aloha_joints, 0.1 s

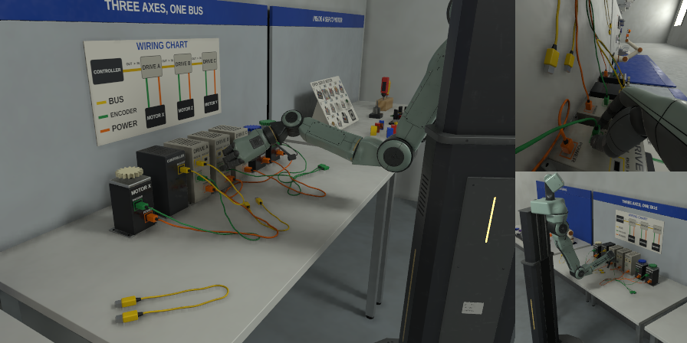R joints -65 15 90 45 -57 -115, 252 653 96, 35 74 -57, -89 46 4, 7, tips 20 38 149, 22 72 151, 8 55 76, -14 52 68. Torso joints 674. Base. Camera -1031 438 521, 94 8 -32, 9 -100 0
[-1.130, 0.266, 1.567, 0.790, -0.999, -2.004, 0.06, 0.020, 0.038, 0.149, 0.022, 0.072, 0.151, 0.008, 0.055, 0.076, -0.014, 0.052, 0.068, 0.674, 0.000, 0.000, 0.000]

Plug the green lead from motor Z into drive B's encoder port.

[-1.130, 0.271, 1.558, 0.791, -0.995, -2.007, 0.00, 0.023, 0.064, 0.139, 0.026, 0.045, 0.140, 0.008, 0.054, 0.076, -0.014, 0.052, 0.068, 0.674, 0.000, 0.000, 0.000]
